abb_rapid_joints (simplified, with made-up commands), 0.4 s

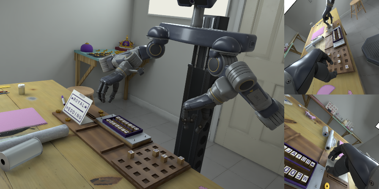R joints 49 66 -90 127 21 -89 70, 457 -127 138, 23 0 -97, 97 0 23, 23, tips 15 25 125, 24 64 125, 6 64 125, -10 40 66, -21 39 59. L joints 74 68 -58 91 100 -102 -55, 416 330 184, 0 0 -100, -31 95 0, 13, tips 15 -27 124, 15 -67 126, 7 -44 74, -10 -40 66, -21 -39 59. Torso joints 487. Base. Camera 1062 742 530, -66 -69 -32, -74 66 10
T_ROB_R: MoveAbsJ [48.6,65.5,-90.5,127.2,21.4,-88.6,70.3], v10, fine, tool0;
T_ROB_R: g_MoveTo 23.4;
T_ROB_R: Set_thumb [15.4,25.4,124.7];
T_ROB_R: Set_index [23.9,63.8,125.4];
T_ROB_R: Set_middle [6.0,63.8,125.5];
T_ROB_R: Set_ring [-10.1,40.5,65.9];
T_ROB_R: Set_little [-21.4,38.7,59.4];
T_ROB_L: MoveAbsJ [74.0,67.8,-57.7,91.2,99.7,-101.8,-55.1], v10, fine, tool0;
T_ROB_L: g_MoveTo 13.5;
T_ROB_L: Set_thumb [15.1,-26.8,124.2];
T_ROB_L: Set_index [15.1,-66.8,125.7];
T_ROB_L: Set_middle [6.6,-43.8,73.9];
T_ROB_L: Set_ring [-9.9,-40.4,65.8];
T_ROB_L: Set_little [-21.2,-39.2,59.4];
Set_torso [487.4];
Set_base [0.0,0.0,0.0];

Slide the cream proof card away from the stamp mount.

T_ROB_R: MoveAbsJ [60.8,66.1,-93.9,129.9,18.3,-79.3,67.0], v150, fine, tool0;
T_ROB_R: g_MoveTo 5.7;
T_ROB_R: Set_thumb [16.0,35.1,122.8];
T_ROB_R: Set_index [23.1,58.9,124.1];
T_ROB_R: Set_middle [6.0,60.2,124.0];
T_ROB_R: Set_ring [-10.1,39.9,64.6];
T_ROB_R: Set_little [-20.8,38.6,59.1];
T_ROB_L: MoveAbsJ [74.0,67.7,-57.7,91.2,99.6,-101.8,-55.1], v10, fine, tool0;
T_ROB_L: g_MoveTo 13.4;
T_ROB_L: Set_thumb [15.3,-26.8,124.2];
T_ROB_L: Set_index [15.0,-66.5,125.7];
T_ROB_L: Set_middle [6.6,-43.9,74.1];
T_ROB_L: Set_ring [-9.9,-40.9,65.4];
T_ROB_L: Set_little [-20.9,-39.1,59.5];
Set_base [0.0,0.2,0.0];
